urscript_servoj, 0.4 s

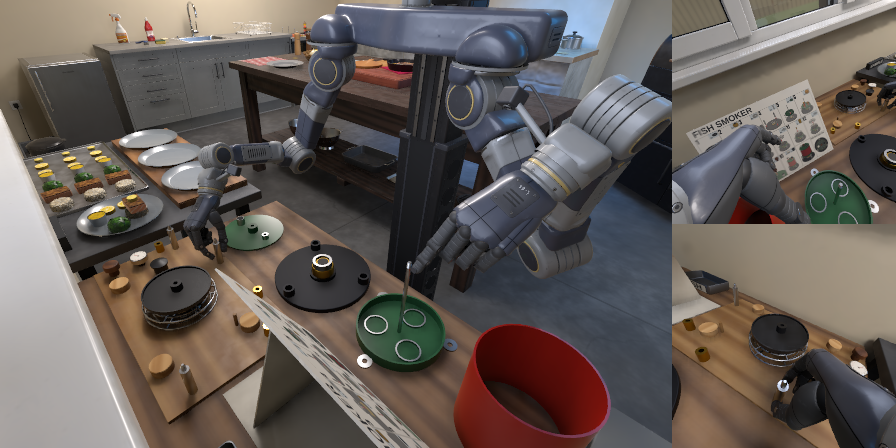R joints 63 27 -66 94 48 -67 4, 502 -174 44, -8 39 -92, 99 17 -1, 9, tips 15 30 124, 16 66 125, 6 43 74, -10 40 66, -22 39 59. L joints 74 50 -26 109 78 -115 7, 371 352 282, -5 -37 -93, -99 13 0, 72, tips 15 12 123, 15 -106 124, 6 -44 75, -10 -40 66, -21 -39 60. Torso joints 590. Base. Camera 741 526 582, -56 -61 -56, -74 67 0
servoj([1.0945, 0.4727, -1.1499, 1.6347, 0.8306, -1.1747, 0.0621]) # right
rq_move(231) # right
set_thumb([0.015, 0.030, 0.124]) # right
set_index([0.016, 0.066, 0.125]) # right
set_middle([0.006, 0.043, 0.074]) # right
set_ring([-0.010, 0.040, 0.066]) # right
set_little([-0.022, 0.039, 0.059]) # right
servoj([1.2970, 0.8744, -0.4623, 1.9048, 1.3638, -2.0107, 0.1246]) # left
rq_move(64) # left
set_thumb([0.015, 0.012, 0.123]) # left
set_index([0.015, -0.106, 0.124]) # left
set_middle([0.006, -0.044, 0.075]) # left
set_ring([-0.010, -0.040, 0.066]) # left
set_little([-0.021, -0.039, 0.060]) # left
set_torso([0.590])
set_base([0.000, 0.000, 0.0000])

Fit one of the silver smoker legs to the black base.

servoj([1.0940, 0.4662, -1.1521, 1.6310, 0.8253, -1.1684, 0.0584]) # right
rq_move(253) # right
set_thumb([0.015, 0.037, 0.125]) # right
set_index([0.016, 0.060, 0.125]) # right
set_middle([0.006, 0.044, 0.074]) # right
set_little([-0.022, 0.039, 0.060]) # right
set_middle([0.006, -0.043, 0.075]) # left
set_little([-0.022, -0.039, 0.060]) # left
